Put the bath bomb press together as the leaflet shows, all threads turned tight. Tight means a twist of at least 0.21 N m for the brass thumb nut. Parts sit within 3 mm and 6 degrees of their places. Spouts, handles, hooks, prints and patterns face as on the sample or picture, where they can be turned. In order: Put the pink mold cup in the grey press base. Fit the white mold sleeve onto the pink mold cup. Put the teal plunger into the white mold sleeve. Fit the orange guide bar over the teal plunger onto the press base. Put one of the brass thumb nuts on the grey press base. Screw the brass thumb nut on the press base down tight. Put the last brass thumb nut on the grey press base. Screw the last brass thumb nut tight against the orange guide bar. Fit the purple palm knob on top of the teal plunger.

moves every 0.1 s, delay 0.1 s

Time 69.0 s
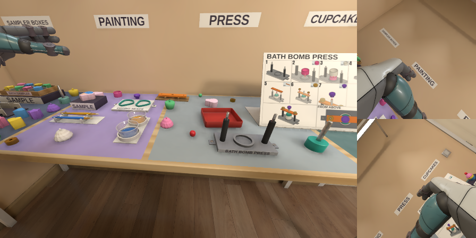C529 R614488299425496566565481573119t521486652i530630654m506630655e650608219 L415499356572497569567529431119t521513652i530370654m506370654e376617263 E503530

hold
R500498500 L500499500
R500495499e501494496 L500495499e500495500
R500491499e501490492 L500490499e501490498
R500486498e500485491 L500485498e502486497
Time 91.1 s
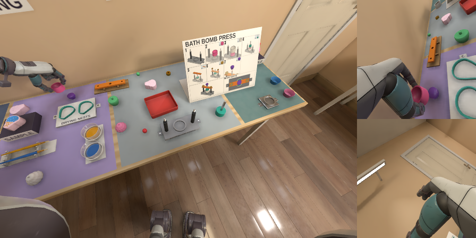C558 R617484327426496568567481572119t521486652i530630654m506630655e652600233 L348620372482598512439499420027t521476653i522411655m509445579e335574234 E504559

L551486480498515500500
L552489481499515500500
L554494481499515500500
L555496482499515499500
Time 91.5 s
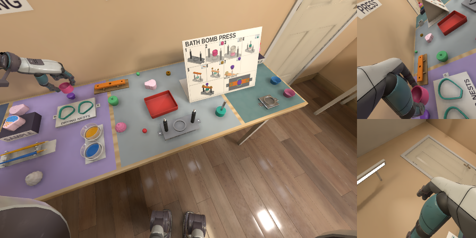C558 R617484327426496568567481572119t521486652i530630654m506630655e652600233 L369614364484598515424497435027t521476653i522411655m509445579e335572233 E504559

L555499483498515499500
L555500484498515499500
L555502486499515499500
L555503486499516499500
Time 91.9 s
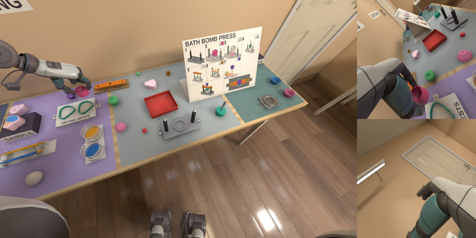C558 R617484327426496568567481572119t521486652i530630654m506630655e652600233 L392614357487598516412496452027t521476653i522411655m509445579e335572236 E504559

L555503487499516499500
L555503487499516499500
L556503488499515498500
L556503489499515499500t502485497
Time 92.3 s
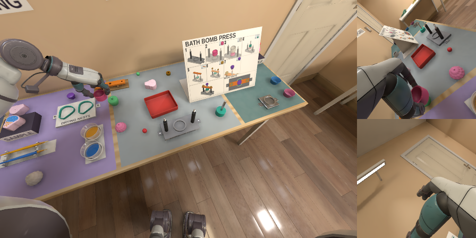C558 R617484327426496568567481572119t521486652i530630654m506630655e652600233 L415615352491598517404496473027t521476653i522411655m509445579e339579246 E504559

L555502490500515499500
L555502490500515499500
L555501490499516498500
L555500490499516499500
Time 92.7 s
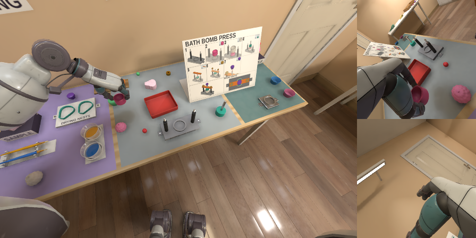C558 R617484327426496568567481572119t521486652i530630654m506630655e652600233 L439616348496598519400497494027t521475653i522411655m509445579e349591259 E504559

L555499490500515499500
L555499490500515499500
L554499489500515498500
L554500489500514498500
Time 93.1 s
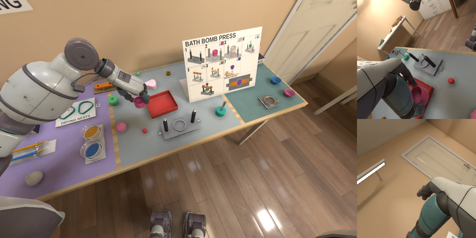C558 R617484327426496568567481572119t521486652i530630654m506630655e652600233 L462616344501598519401498517027t521475653i522411655m509445579e362600273 E504559

L554502486500514499500
L553505484501514499500e539521525
L550511481501512499500
L547517477500511499500
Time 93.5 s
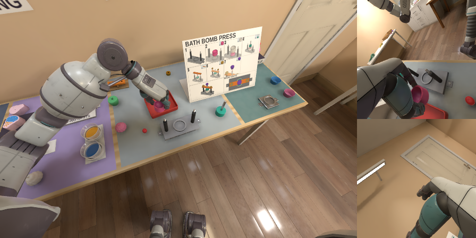C558 R617484327426496568567481572119t521486652i530630654m506630655e652600233 L485617338506598519407499537027t521475653i522411655m509445579e378609284 E504559

L541523475500509499500
L534527475500507499500
L521526483500504499500
L510520492500502499500
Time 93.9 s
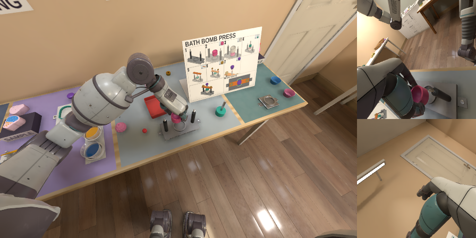C558 R617484327426496568567481572119t521486652i530630654m506630655e652600233 L502628329509598518412499547027t521475653i522411655m509445579e386616284 E504559

L502511497
hold
hold
hold
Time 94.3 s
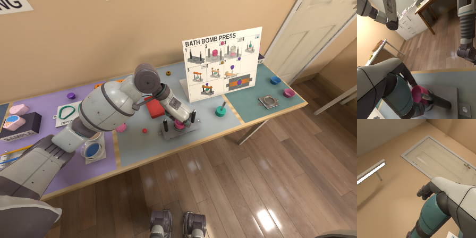C558 R617484327426496568567481572119t521486652i530630654m506630655e652600233 L503632327510598518412500548027t521475653i522411655m509445579e387617283 E504559

L500503501t503486498
L499507503
L499508502499500500500
L499507501
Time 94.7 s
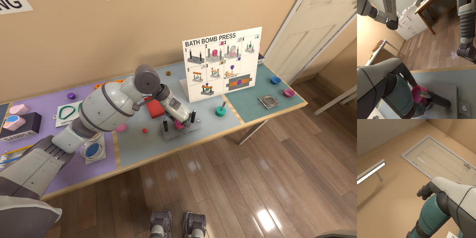C558 R617484327426496568567481572119t521486652i530630654m506630655e652600233 L503634328510598517412500548027t523476653i522411655m509445579e386618282 E504559

L500507500
L500507500
L500504500
hold
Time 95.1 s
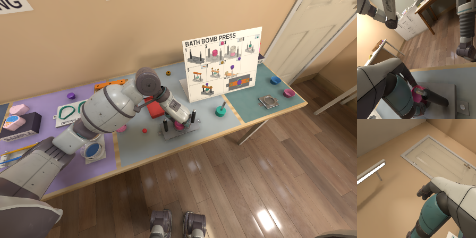C558 R617484327426496568567481572119t521486652i530630654m506630655e652600233 L503636328510598517412501548027t523476653i522411655m509445579e386618281 E504559

hold
L500501500t500493499i500507499
Lt500499500i500501500
L500501500t500501500i500499500
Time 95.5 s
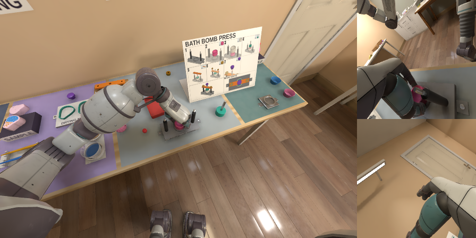C558 R617484327426496568567481572119t521486652i530630654m506630655e652600233 L502636328510598517412500548029t523477653i522410655m509445579e386618281 E504559

hold
Lt500501500i500499500
Lt500501500i500499500
Lt501505500i500495500m500500501
Lt500508500i500491500m500501506
L500495500t499509500i499490500m500500507
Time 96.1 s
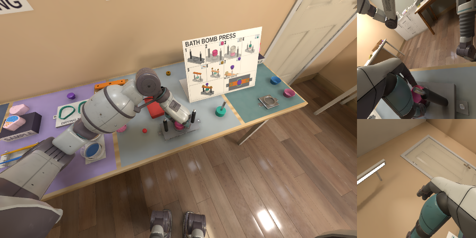C558 R617484327426496568567481572119t521486652i530630654m506630655e652600233 L502637328510598517412501548034t523480653i522406655m509445579e386618281 E504559

L500489500t498505500m500500507
L500479500m500500507
L500471500t499500500m500501506
L499463501499499500500t500502500i500498500m500501505
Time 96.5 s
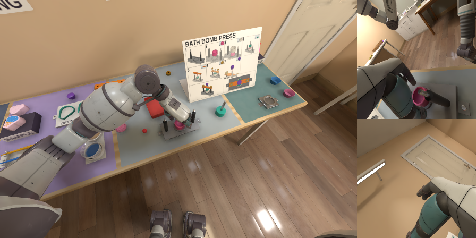C558 R617484327426496568567481572119t521486652i530630654m506630655e652600233 L502630328510598517412501548045t521487653i521398655m509445589e387616285 E504559

L498459503498498500500
L496454509496494500500
L495451515494490500500
L495451523492488500500e510483526
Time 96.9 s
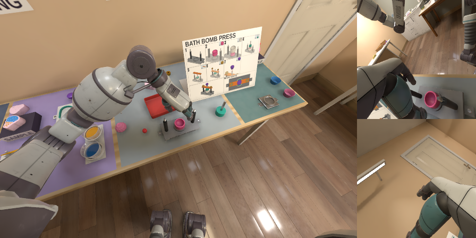C558 R617484327426496568567481572119t521486652i530630654m506630655e652600233 L501612331509599514410502543047t521488653i521396655m509446593e388610294 E504559

L497453528491488500500
L499455533492487500500
L501458537492486500500
L502462541492485500500
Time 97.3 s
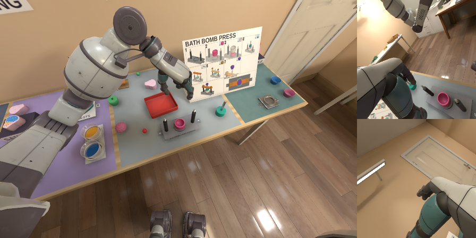C558 R617484327426496568567481572119t521486652i530630654m506630655e652600233 L500592342508600504403507525047t521488653i521396655m509446593e393601305 E504559

L503465543492485500500
L504467546493485500500
L506470547494484500500
L507474549494484500500
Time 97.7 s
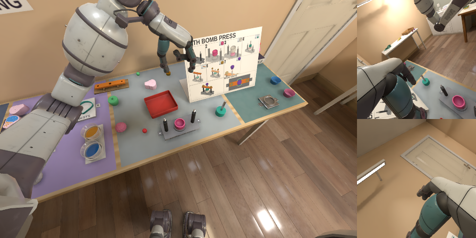C558 R617484327427496568567481572119t521486652i530630654m506630655e652600233 L501578360508599493400509502047t521488653i521396655m509446593e400591316 E504559

L508476550494483500500
L509480551494483500500
L509484552494483500500
L510488553495482500500
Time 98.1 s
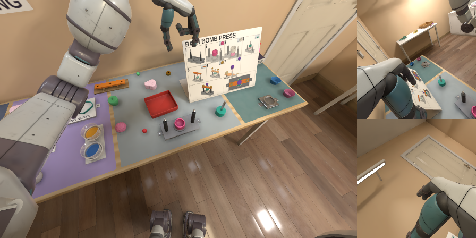C558 R617484327427496568567481572119t521486652i530630654m506630655e652600233 L505568381511598484403507478047t521488653i521396655m509446593e409581325 E504559

L511491553496482499500
L512496551496482499500
L512501549496483499500
L513506547497483500500
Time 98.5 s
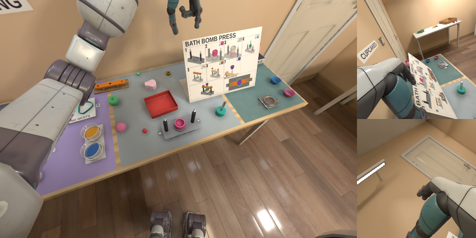C558 R617484327427496568567481572119t521486652i530630654m506630655e652600233 L509565402516596479412505453047t521488653i521396655m509446593e418574331 E504559

L513510545497483500500
L514516542498484499500
L514521540498484499500
L513527537499485499500
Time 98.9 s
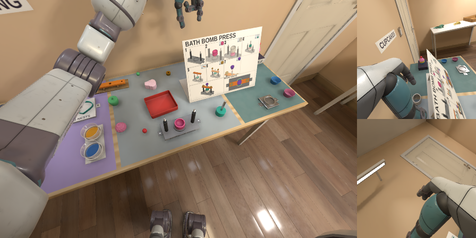C558 R617484327427496568567481572119t521486652i530630654m506630655e652600233 L515569421522595477425502434047t521488653i521396655m509446593e428570335 E504559

L513529533499485499500
L513535529499486499500
L514538525499488498500
L512542521500489498500
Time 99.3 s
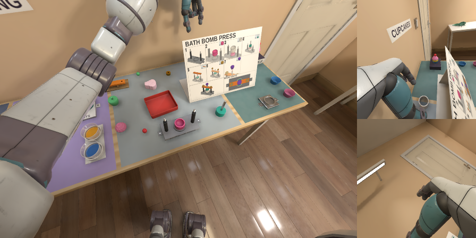C558 R617484327426496568567481572119t521486652i530630654m506630655e652600233 L520581434529593478439500420047t521488653i521396655m509446593e435572335 E504559

L512544518500490499500
L511545515500490499500
L511545512500491499500
L509548509500493499500e507517493
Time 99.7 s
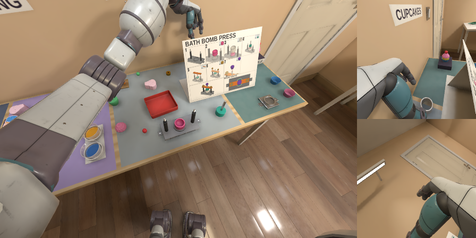C558 R617484327426496568567481572119t521486652i530630654m506630655e652600233 L525598441534592481451500413047t521488653i521396655m509446593e441579333 E504559

L509547507500494499500
L508548505500494499500
L509548504500495499500
L507542503501496500500
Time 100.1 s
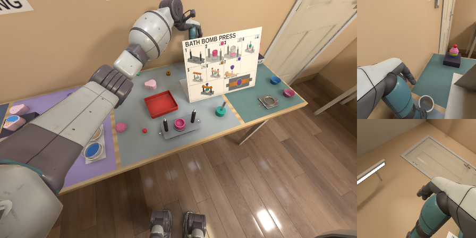C558 R617484327426496568567481572119t521486652i530630654m506630655e652600233 L529618444537591483459499409047t521488653i521396655m509446593e445585331 E504559

L505532501501497500500
L503518500
L501507500500499500500
L500500500
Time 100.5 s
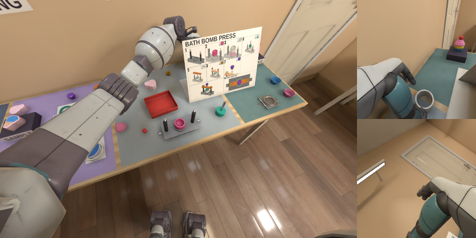C558 R617484327426496568567481572119t521486652i530630654m506630655e652600233 L531629445538591484462500407047t521488653i521396655m509446593e447588329 E504559

hold
hold
hold
L503507498
L506514497
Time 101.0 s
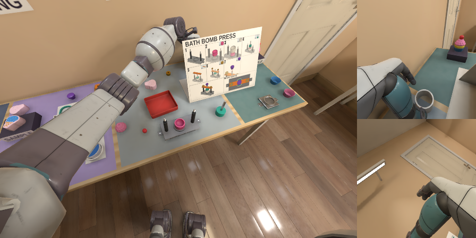C558 R617484327426496568567481572119t521486652i530630654m506630655e652600233 L531629445538591485463500407047t521488653i521396655m509446593e447589329 E504559

L507519495
L507518496t500498500i500501500
L508518495t500494500i500504500
L507516496
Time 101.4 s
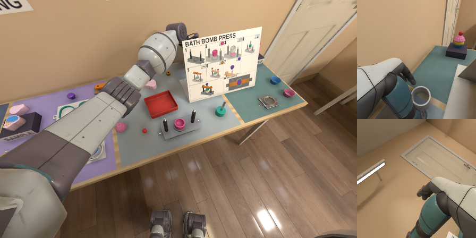C558 R617484327426496568567481572119t521486652i530630654m506630655e652600233 L534636443537591485462500407046t521488653i521397655m509446593e450592327 E504559

L504510497t500495500i500505500
Lt500499500i500501500
L500500500t500495500i501506500m500500499
Lt500499500i500503500m500499500
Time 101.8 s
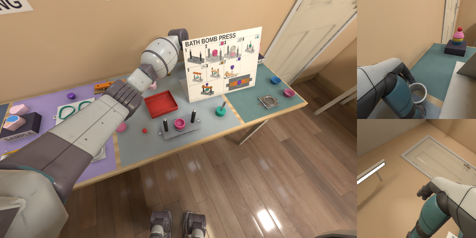C558 R617484327426496568567481572119t521486652i530630654m506630655e652600233 L535640442537591485462500407038t521482653i521402655m509446593e450593326 E504559

Lt500496500i500505500
Lt500498500
Lt500493499i501508499m500500498
Lt501487498i502512498m500501496
Lt501486498i502513498
L500499500t501485498i502514498m500500496
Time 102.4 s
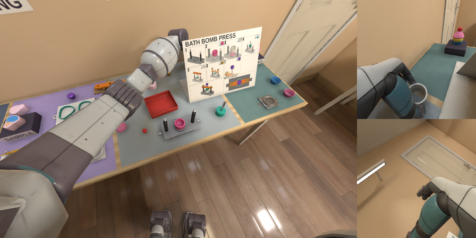C558 R617484327426496568567481572119t521486652i530630654m506630655e652600233 L535640442537591485462500407033t521479653i522406654m509446590e450593326 E504559

L497493501m500500496
L494486502m500500496
L492482503m500500496
L494483503
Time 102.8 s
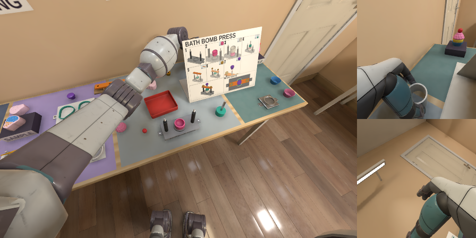C558 R617484327426496568567481572119t521486652i530630654m506630655e652600233 L534636443537591485463500407033t521479653i522406654m509446585e448592327 E504559

L496489502m500500496
hold
Lm500499497
hold
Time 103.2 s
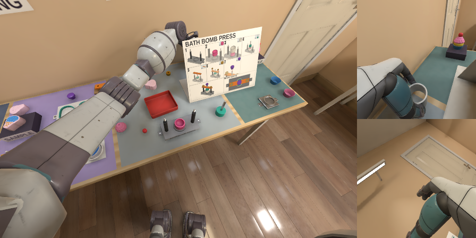C558 R617484327426496568567481572119t521486652i530630654m506630655e652600233 L532633443538591485462500407033t521479653i522406654m509446581e448591328 E504559

L498498500e495499501
L489488499e486498501
L477476498e476498500
L467466494e467499498
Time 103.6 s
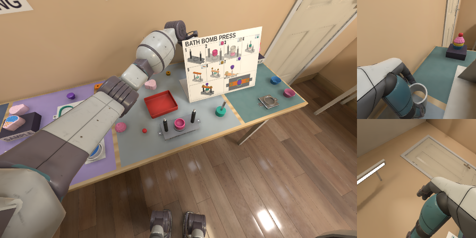C558 R617484327426496568567481572119t521486652i530630654m506630655e652600233 L529629443537592485463500407033t521479653i522406654m509445580e442590328 E504559

L462464488
L461464481499499500500
L463465476
L464469470499499500500
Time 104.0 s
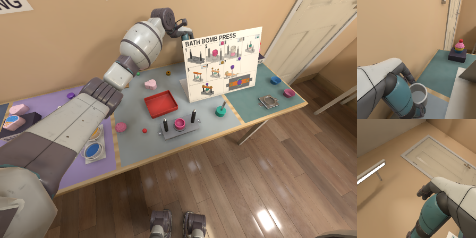C558 R617484327426496568567481572119t521486652i530630654m506630655e652600233 L514614437538592486464500407033t521479653i522406654m509445580e425592325 E504559

L466471466499499500500
L468474462498499500500
L470475458498499500500
L473478455498498500500e460503481
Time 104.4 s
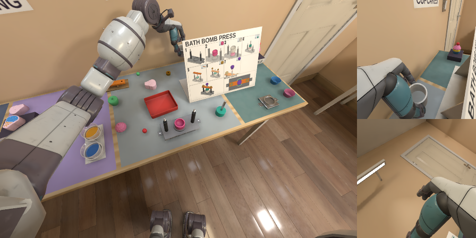C558 R617484327426496568567481572119t521486652i530630654m506630655e652600233 L500603423538592486466500406033t521479653i522406654m509445580e408596317 E504559

L475480454498497501500
L477480452497496501500
L480482450497496501500
L483483449497496501500
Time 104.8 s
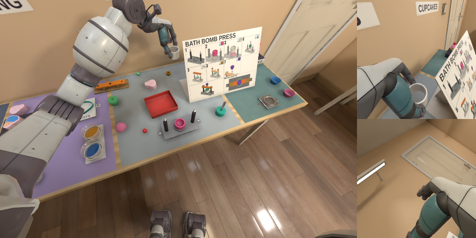C558 R617484327426496568567481572119t521486652i530630654m506630655e652600233 L490594403538592487472498404033t521479653i522406654m509445580e393597308 E504559

L485483449497495501500
L487483447496494501500
L490483446496493501500
L494483446496493502500
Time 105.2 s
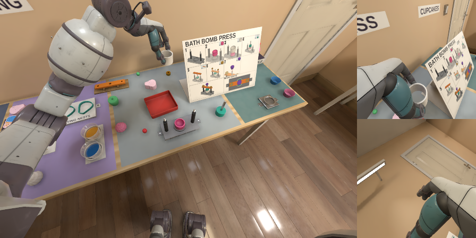C558 R617484327426496568567481572119t521486652i530630654m506630655e652600233 L484587381538592487480495402033t521479653i522406654m509445580e382598300 E504559

L498484446496492502500
L504484447496490502500
L511486448496489502500e502493508
L521493451497491502500e500481515
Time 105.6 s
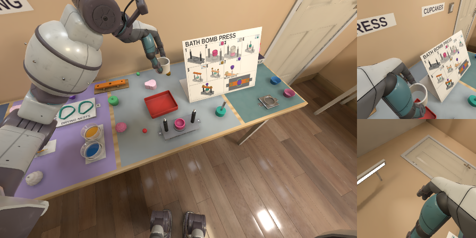C558 R617484327426496568567481572119t521486652i530630654m506630655e652600233 L485580359538592489494491401033t521479653i522406654m509445580e379596299 E504559

L529504456498493502500e498475516
L530521466501498501500e500491506
L527537476503502499500e501514491
L520550481503506498500e496528476
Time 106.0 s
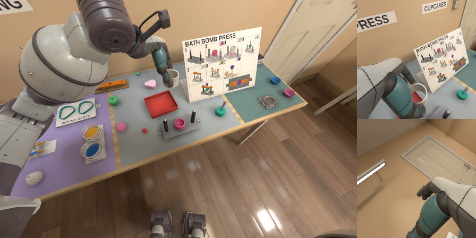C558 R617484327426496568567481572119t521486652i530630654m506630655e652601233 L496585343536593493501491400033t521479653i522406654m509445580e379593301 E504559

L512551484503507497500e488527467
L506553483503507497500e482524461
L503553482504506497500e480521458
L501552481504505498500e480517458
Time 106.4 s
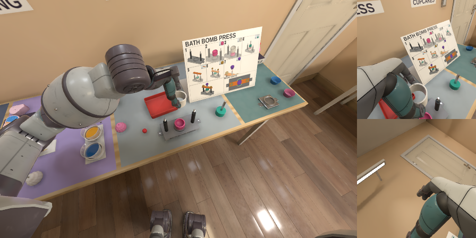C558 R617484327426496568567481572119t521486652i530630654m506630655e652600233 L501606336539592493492496400033t521479653i522406654m509445580e373603286 E504559

L499549482503505498500e482514460
L499538488e490516466
L499526494e496513477
L500512499e499506489
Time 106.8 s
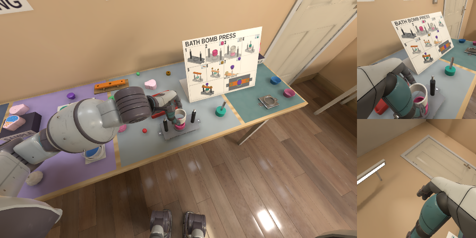C558 R617484327426496568567481572119t521486652i530630654m506630655e652600233 L501624329540591494486500401033t521479653i522406654m509445580e369609272 E504559

L500504500500500500500e499502496
L500500500e499500499
Le499500500
hold
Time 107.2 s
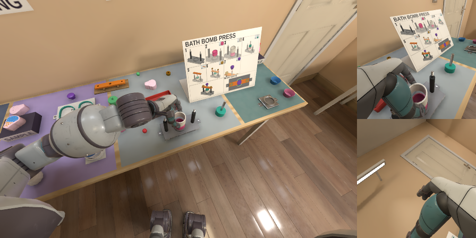C558 R617484327426496568567481572119t521486652i530630654m506630655e652600233 L501626329540591494486500401033t521479653i522406654m509445580e369610271 E504559

hold
L501503500t502485498m500499499
L502506499
L502507499
L501506499
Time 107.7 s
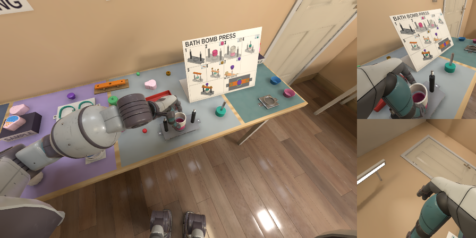C558 R617484327426496568567481572119t521486652i530630654m506630655e652600233 L501628329540591494486500401034t522479653i522406654m509444579e369611271 E504559

L500508500
L500510500
L500511500
L500510500
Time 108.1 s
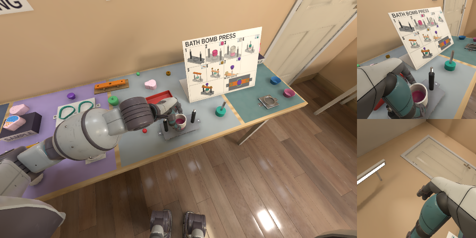C558 R617484327426496568567481572119t521486652i530630654m506630655e652600233 L501631329540591494486500401034t522479653i522406654m509444579e369612269 E504559

L500506500
hold
L500500500
hold
Lt501489499i501511499
L500501500t500496500i500504500
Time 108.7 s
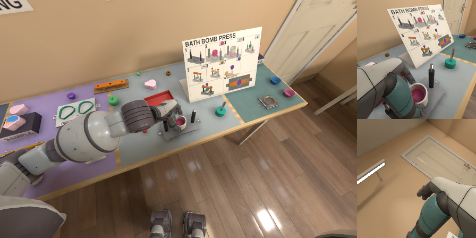C558 R617484327426496568567481572119t521486652i530630654m506630655e652600233 L501634329540591494486500401034t522479653i522406654m509444579e369612268 E504559

L500502500t500501500i500499500
hold
Lt500501500i500499500
hold
Lt500503500i500497500
Lt500507500i500493500m500501504
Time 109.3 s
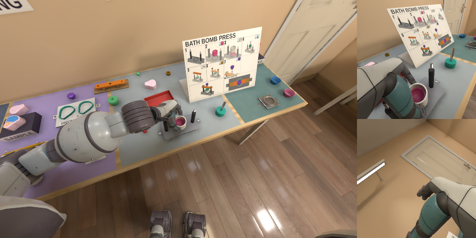C558 R617484327426496568567481572119t521486652i530630654m506630655e652600233 L501634329540591494486500401038t522482653i521403655m509444579e369612268 E504559

Lt499509500i500491500m500502508
L500496500t499506500m500502509
L500490500m500501509
L500480500m500500506
